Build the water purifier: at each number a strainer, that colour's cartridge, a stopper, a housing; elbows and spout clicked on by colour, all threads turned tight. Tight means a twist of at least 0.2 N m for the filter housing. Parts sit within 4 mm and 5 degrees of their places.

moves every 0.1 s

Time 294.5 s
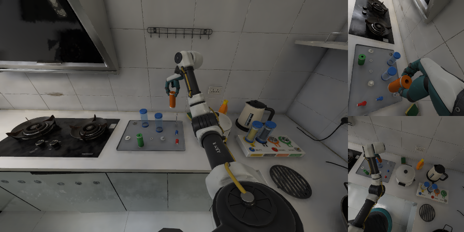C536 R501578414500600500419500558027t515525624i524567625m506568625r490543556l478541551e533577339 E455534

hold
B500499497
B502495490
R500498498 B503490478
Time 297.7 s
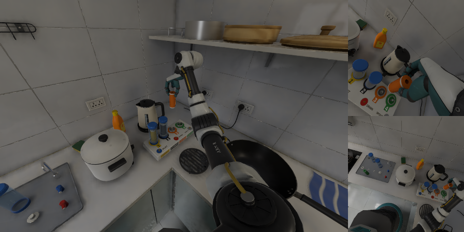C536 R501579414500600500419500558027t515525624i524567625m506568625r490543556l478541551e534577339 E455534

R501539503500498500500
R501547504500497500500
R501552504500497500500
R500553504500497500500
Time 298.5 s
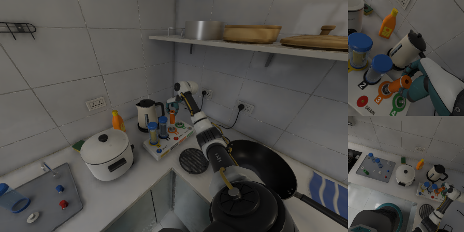C536 R501616418500600500415500553027t515525624i524567625m506568625r490543556l478541551e540591333 E455534

R500516500
hold
hold
hold
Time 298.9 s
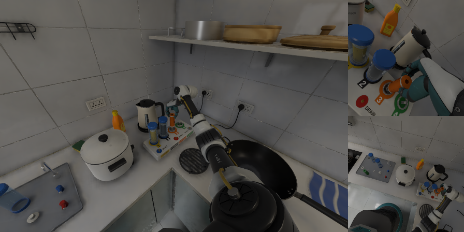C536 R501621419500600500414500552027t515525624i524567625m506568625r490543556l478541551e540592333 E455534

hold
R501501498500500501500
R501505498499500502500
R501508498
R501509498
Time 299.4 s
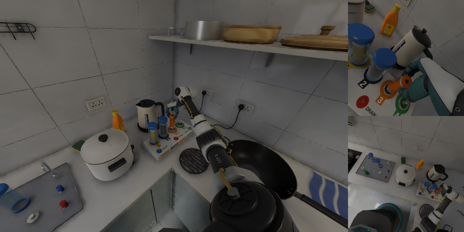C536 R501623419498600499414499552027t515525624i524567625m506568625r490543556l478541551e540593333 E455534

R500510497
R500510497
R500506498
hold
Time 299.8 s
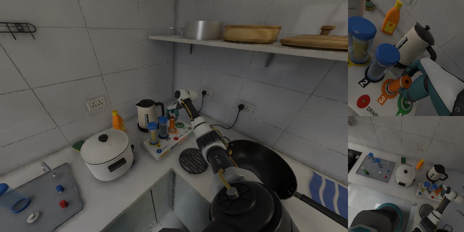C536 R501627419498600499414499552027t515525624i524567625m506568625r490543556l478541551e541594332 E455534

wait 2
Rt501513497i499492498m500494498
R500497498t501500500i500499500m500499500
R500496498t500498500i500502500m500502500
R500493498t500496500i500505500m500504500
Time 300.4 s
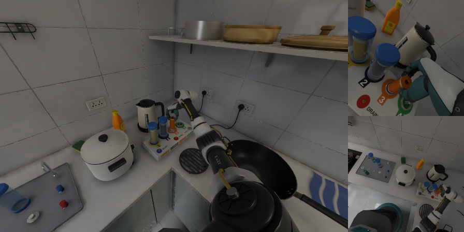C536 R501627419498600499414499552031t515523625i524568626m506568625r490543556l478541551e541594332 E455534

R500486498m500505500
R500476498m500503500
R500464498i500502500m500501500r500499502l500499501
R501455498i500501500r500498503l500499503
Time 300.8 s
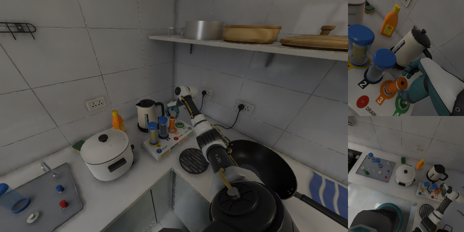C536 R501620419498600499414499552037t515520625i524572626m506573625r490543557l478541551e541592333 E455534

R500450498r500498507l501498507
R500451498r500499504
R500456498t500501500l500500503
R500464498m501500500r500500502l500500502
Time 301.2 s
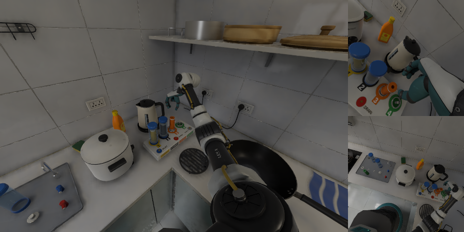C536 R501602419498600499414499552038t515520625i524573626m506572625r490541562l479539557e538585337 E455534

R500479498l500500502
R500490498
Rr500500502
hold
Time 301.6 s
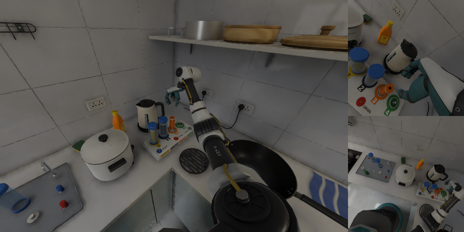C536 R501597419498600499414499552037t515521625i524573626m507572625r490541565l478539559e536582338 E455534

hold
Rr500499501 B500501502
B500504508
B500509518
B500513528
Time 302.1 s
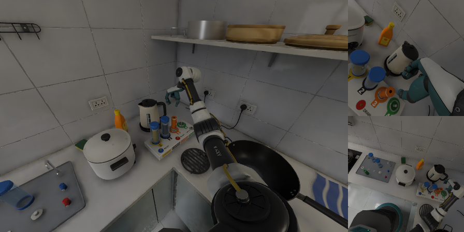C536 R501597418498600499414499552037t515521625i524573626m507572625r490540566l478539559e535582337 E455534

R497497496500500500500 B500518537
B500522546
B500526553
B500529561
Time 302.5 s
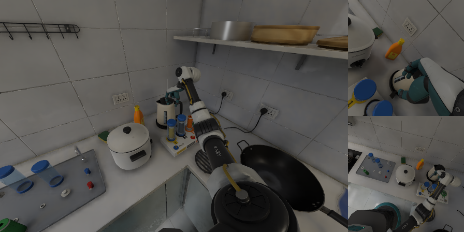C536 R501597418498600498414499552037t515521625i524573626m507572625r490540566l478539559e536582337 E455534

B499532567
B498535573
B498537577
B499539581
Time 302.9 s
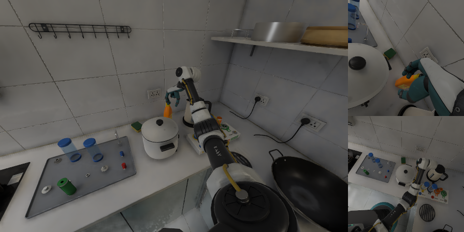C536 R501597418498600498414499552037t515521625i524573626m507572625r490540566l478539559e536582337 E455534

B499540583
B498541584
B498540584
B498540583
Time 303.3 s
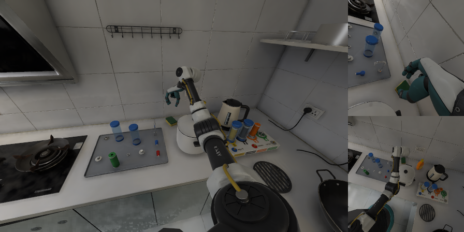C536 R502597418498600498414499552037t515521625i524573626m507572625r490540566l478539559e537582337 E455534

B498538581
B498537578
B499535574
B499533567
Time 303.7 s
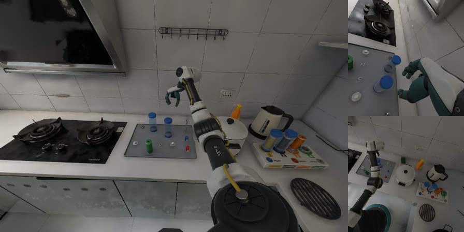C536 R502597418498600498414499552037t515521625i524573626m507572625r490540566l478539559e537582338 E455534

B499529561
B499525553
B500521545
R502499499 B500518537
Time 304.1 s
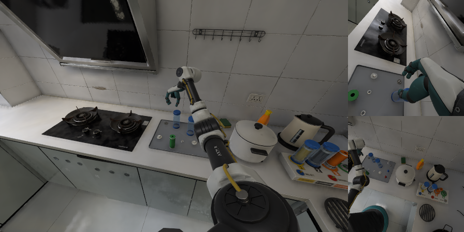C536 R502597419498600498414499552037t515521625i524573626m507572625r490540566l478539559e537582338 E455534

B500514528
B500509518
B500504508
hold
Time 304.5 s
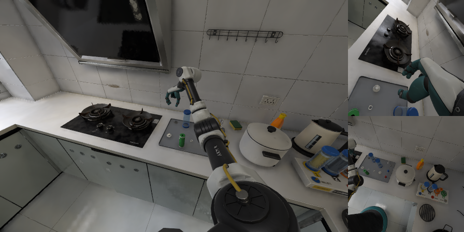C536 R502597419498600498414499552037t515521625i524573626m507572625r490540566l478539559e537582338 E455534

hold
hold
hold
hold
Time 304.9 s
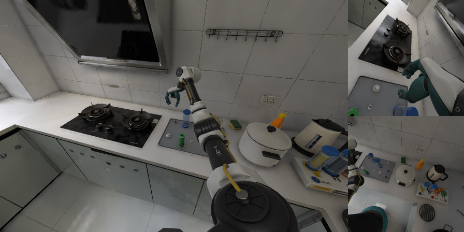C536 R501597419498600498414499552037t515521625i524573626m507572625r490540566l478539559e536582338 E455534

hold
hold
hold
R499510497t500506500i500494500m500495500
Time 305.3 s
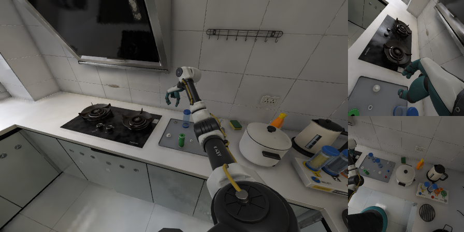C536 R501597419498600498414499552037t515521625i524573626m507572625r490540566l478539559e536582338 E455534

R497524495
R495540494i500494500m500495500
R495548493501500499500t501503499i499498499m500499499
R494554493t501511497i499494498m499495498r500500498l501500499
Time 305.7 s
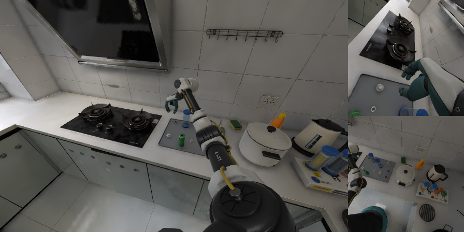C536 R500613417499600499414500552024t515528624i524566625m507567625r490540566l478539559e540589335 E455534

R494556493t501505499i500497500m500498500r500500499l501500500
R494555493t501511497i500494499m500494499r500500498l500500498
R494555493501501500500t501516495i499491498m500492498r500500497l500500497
R494555493501501499500t499494502i500502501m500501501r500500501l500500501
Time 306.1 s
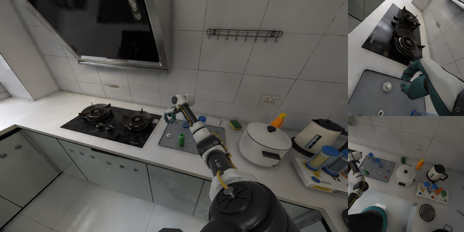C536 R497635415499600499415499552002t516542620i523558623m506560623r490540563l479539557e541599330 E455534

R495553493l500500502
R495544493t499486504r500500502l500500502
R496532495r500500501l500500501
R498517496i500501500
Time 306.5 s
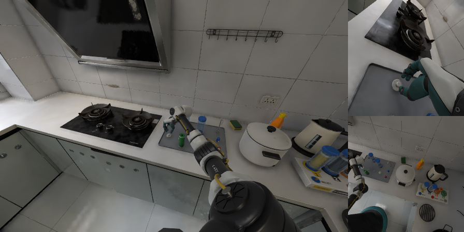C536 R496652413500600499415500552021t515529624i524565626m506565625r490540566l478539559e539605326 E455534

R499505498
hold
hold
hold
R500503498
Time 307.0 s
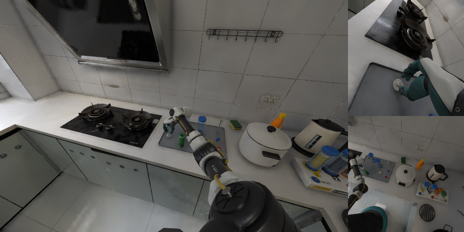C536 R496652413500600500415500552022t515529624i524565626m506565625r490540566l478539559e538605326 E455534

R500508498
R500513498
R500512499
R501508499
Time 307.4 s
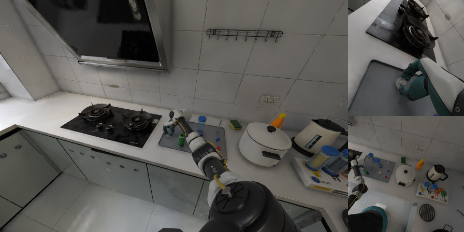C536 R496658413500600500415500552022t515529624i524565626m506565625r490540566l478539559e537606325 E455534

hold
R500499498
hold
hold
